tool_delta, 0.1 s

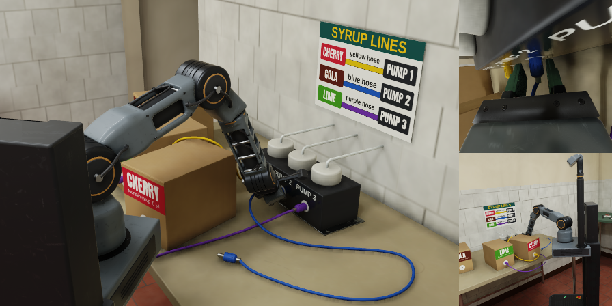R 138 691 1349, 31 58 75, 38 64 -66, 36. Base. Camera 751, 0 39 92, 100 0 0

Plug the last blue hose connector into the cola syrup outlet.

R506501484 B500500500
